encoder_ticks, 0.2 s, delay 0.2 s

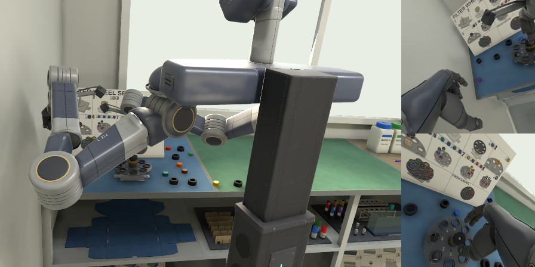R joints -34 65 -46 50 4 -107 91, 507 156 116, 0 0 -100, 84 -54 0, 49, tips 14 15 124, 24 78 125, 6 79 125, -10 40 62, -22 39 55. L joints 103 71 -66 115 77 -83 5, 372 421 217, 0 0 -100, -100 0 0, 54, tips 15 1 124, 15 -94 125, 6 -43 75, -10 -40 66, -21 -39 59. Torso joints 611. Base. Camera -666 556 613, 82 -48 -32, -47 -88 11
1658,2790,1528,2619,2090,831,3087,49,14,15,124,24,78,125,6,79,125,-10,40,62,-22,39,55,3216,2850,1303,3360,2927,1105,2110,54,15,1,124,15,-94,125,6,-43,75,-10,-40,66,-21,-39,59,611,0,0,2048

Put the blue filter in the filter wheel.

1734,2793,1519,2699,2115,885,2927,48,15,15,124,24,78,125,6,78,125,-10,40,65,-21,39,59,3216,2850,1303,3359,2927,1105,2109,55,15,1,124,15,-94,125,6,-44,74,-10,-40,66,-21,-39,59,611,0,0,2048
